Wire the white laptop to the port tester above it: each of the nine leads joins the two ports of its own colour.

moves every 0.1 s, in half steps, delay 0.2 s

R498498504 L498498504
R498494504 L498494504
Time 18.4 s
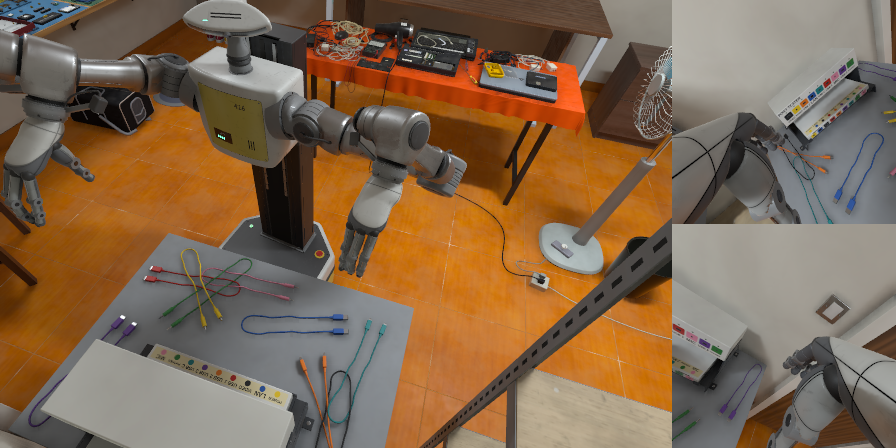C549 R374629375500600500457500410103t509490633i525612635m507613635r489613631e324608454 L514645363499600500543500590104t509510633i525388635m507387635r489387631e571655431

R498486504e503488497 L498484504e500486500
R500472504e502474496 L500470504e500472500
R500458504e502460496 L500458504e500458500
R500448504e503454497 L498448504e500450500
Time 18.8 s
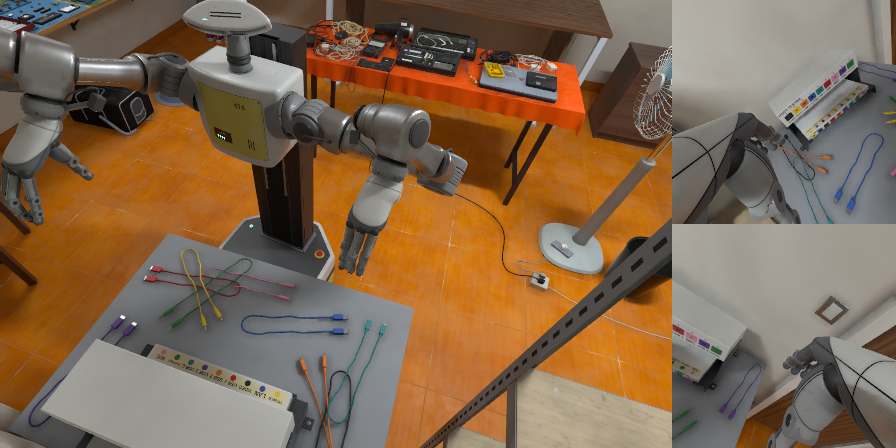C549 R373627375500600500457500410103t509490633i525612635m507613635r489613631e324607454 L514643363499600500543500590104t509510633i525388635m507387635r489387631e571654430

R498442504e505452498 L498442504e499444497
R499444502e506454496 L499444502e499446497
R499450502e503456497 L499450502e498450499
R498456504e502456496 L498454504e500454500
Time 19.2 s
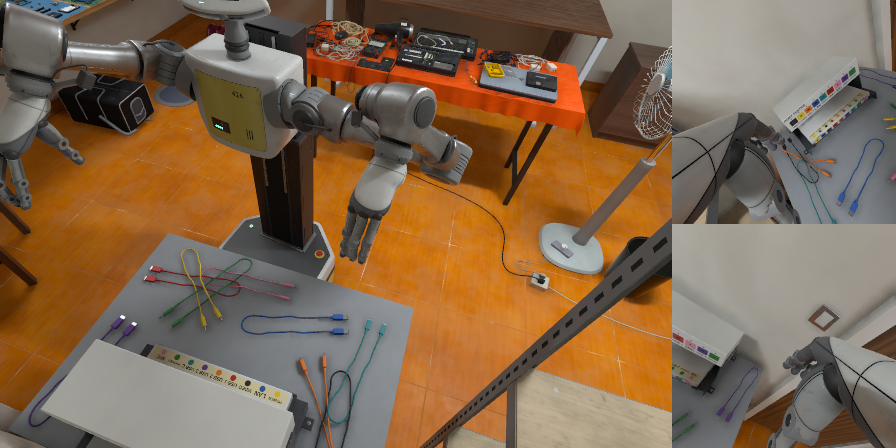C549 R374616375500600500457500410103t509490633i525612635m507613635r489613631e324598454 L514632364499600500543500590104t509510633i525388635m507387635r489387631e571644430

R498452504e501454498 L498450504e500452500
R498452504e502456496 L498450504e500452500
R500452504e503456497 L500452504e500452500
R500456504e503458497 L500456504e500456500
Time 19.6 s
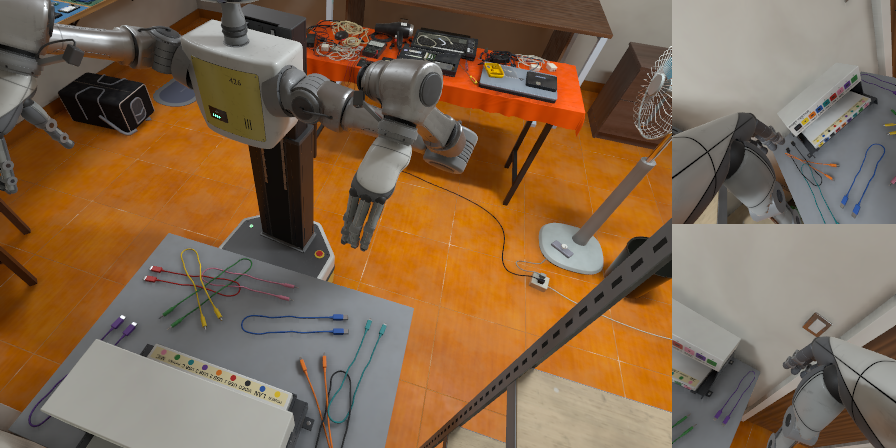C549 R374607375500600500457500410103t509490633i525612635m507613635r489613631e324588454 L514622363499600500543500590104t509510633i525388635m507387635r489387631e571634430

R498456504e503460497 L498456504e498458499
R498456504e502460496 L498456504e499458497
R498456504e502458496 L498454504e500456500
R498460504e499460497 L498458504e500458500
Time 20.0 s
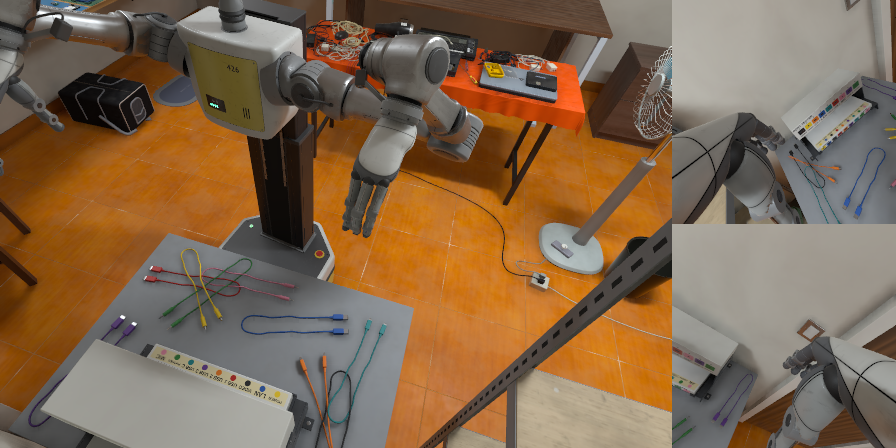C549 R374598375500600500457500410103t509490633i525612635m507613635r489613631e324579454 L514613363499600500543500590104t509510633i525388635m507387635r489387631e571625430

R498468504e499466497 L498468504e501466503
R498482504e500482496 L498482504
hold
hold
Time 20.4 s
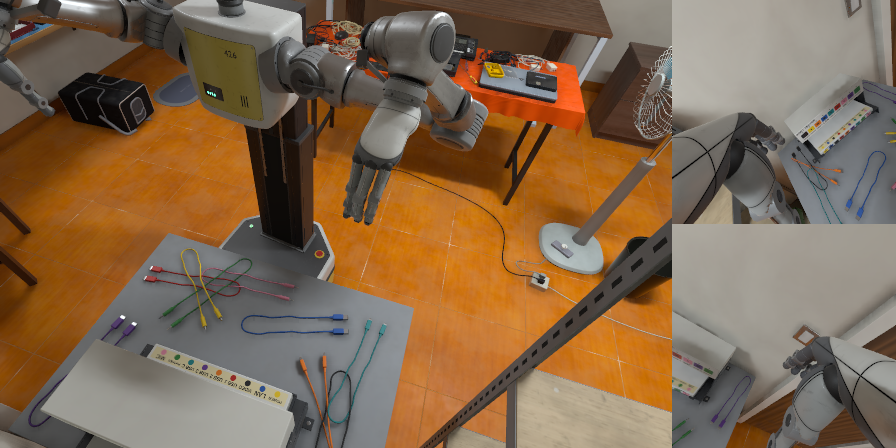C549 R374591375500600500457500410103t509490633i525612635m507613635r489613631e324570454 L514606363499600500543500590104t509510633i525388635m507387635r489387631e571617430

hold
L500496504
hold
Ri499500500m500498500
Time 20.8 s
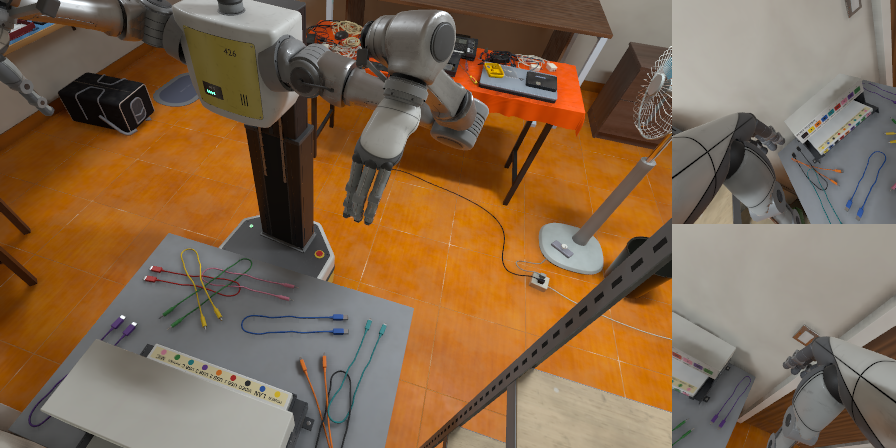C549 R374591375500600500457500410103t509490633i525612635m507613635r489613631e324570454 L514606363499600500543500590104t509510633i525388635m507387635r489387631e571616431

Ri497500500m499479498r500489501
Ri494500500m498453484r499455493
Ri493500500m500443458r499437468
Rm501461455r500449443
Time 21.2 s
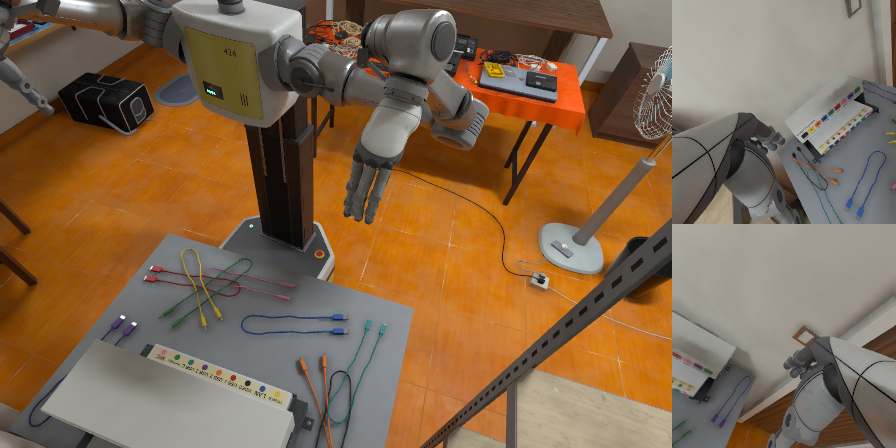C549 R374590375500600500457500410098t509490633i523612635m506597634r489604632e324569454 L514606363499600500543500590104t509510633i525388635m507387635r489387631e571616431

Rm502485469r500478451
Rr501496479
Rm500499493r501500494
Rt500502501i499500500r501501497
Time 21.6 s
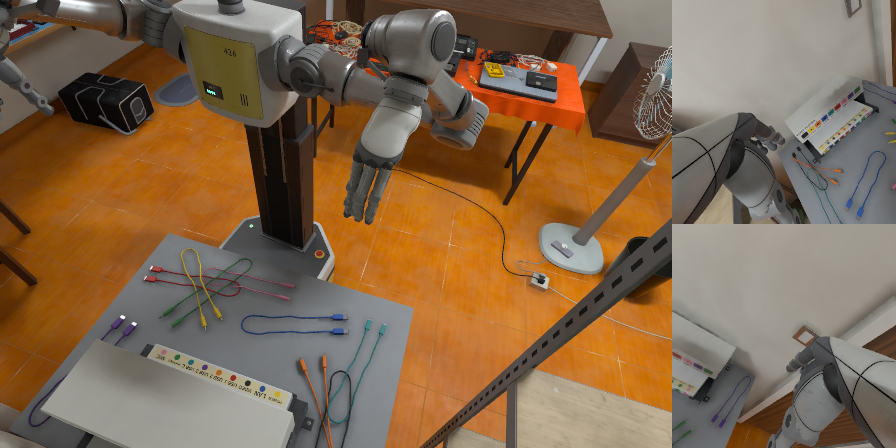C549 R374590375500600500457500410073t509490633i517611635m506548586r488543575e324569454 L514606363499600500543500590104t509510633i525388635m507387635r489387631e571616431

R493506515500504500500t501506501i500496501m500500497 L487496509499506497500
R485518528500512500500t502509501i500493501 L468492518498514495500
R469532548500522500500t502510500i500491500e470498528 L439488532497524492500
R454546567500530500500i500491499e459488545 L415482542495534491500
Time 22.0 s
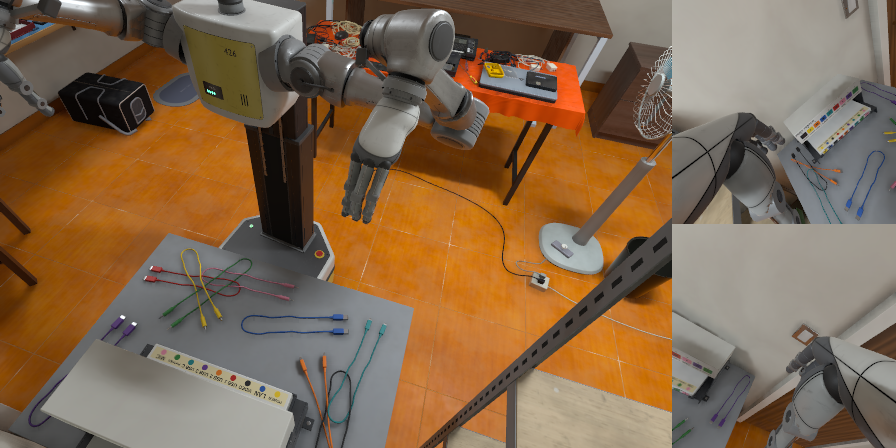C549 R373592376500600500455500411068t509493634i516608636m506547581r489544572e323570454 L513606364500600500546500589104t509510633i525388635m507387635r489387631e571616431

R447554581500534500500i500490497e456480557 L398480550493542490500
R446558585500538500500t501502499i500490495e460476559 L394480553493546490500
R446560583501538498500t501506499i500490492e465476557 L394480553493546490500
R449560582503538499500t502509496i500491491e471476555 L397482552491544491500
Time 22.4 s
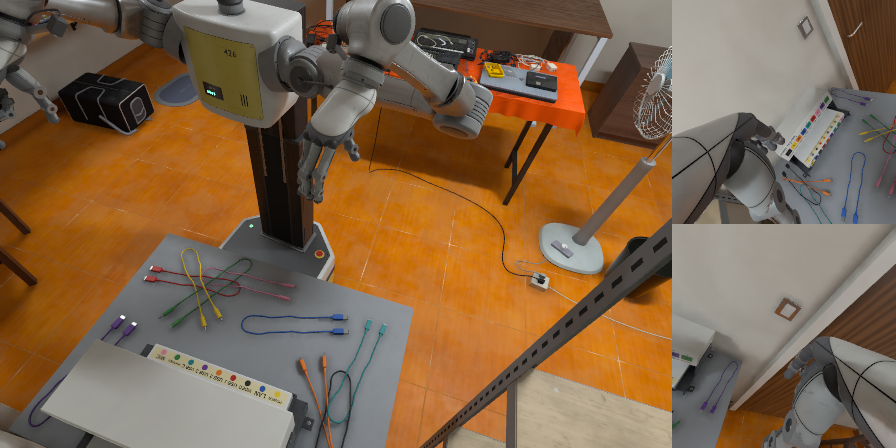C549 R364602390500600499437499422051t511502634i517593634m507547581r489544571e315568463 L495603372507600495566499575104t509510633i525388635m507387635r489387631e569607428

R446560583503538499500t502510492i500491493e471490548 L397482552491544491500
R446558583502538501500t503509490i501491497e474492547 L396482554490546493500
R446560585502538501500t502509493i501490500e476496544 L394480553489546495500
R446560583502538501500t502510496i501495500e476500542 L394480553488546497500
